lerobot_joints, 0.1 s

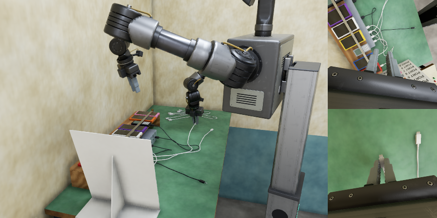R joints 77 37 -122 79 -61 -17 -137, 508 -433 55, 2 -31 -95, -100 -6 0, 11. L joints 116 31 -110 96 -69 35 44, 528 185 422, -13 -29 -95, -91 41 0, 20. Torso joints 923. Base. Camera -182 1120 732, 49 -81 -33, -86 -52 0
{"right_j1.pos": 77.3, "right_j2.pos": 37.1, "right_j3.pos": -122.0, "right_j4.pos": 79.4, "right_j5.pos": -61.3, "right_j6.pos": -16.8, "right_j7.pos": -137.1, "right_grip.pos": 10, "left_j1.pos": 116.1, "left_j2.pos": 31.4, "left_j3.pos": -109.6, "left_j4.pos": 95.9, "left_j5.pos": -68.7, "left_j6.pos": 35.2, "left_j7.pos": 44.5, "left_grip.pos": 18, "t1.pos": 922.8, "forward.pos": 0.0, "left.pos": 0.0, "turn_left.pos": 0.0}

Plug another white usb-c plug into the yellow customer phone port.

{"right_j1.pos": 79.7, "right_j2.pos": 38.2, "right_j3.pos": -121.5, "right_j4.pos": 82.0, "right_j5.pos": -63.9, "right_j6.pos": -16.3, "right_j7.pos": -136.1, "right_grip.pos": 0, "left_j1.pos": 116.1, "left_j2.pos": 31.3, "left_j3.pos": -109.6, "left_j4.pos": 95.7, "left_j5.pos": -68.7, "left_j6.pos": 35.2, "left_j7.pos": 44.4, "left_grip.pos": 18, "t1.pos": 922.6, "forward.pos": 0.0, "left.pos": 0.0, "turn_left.pos": 0.0}
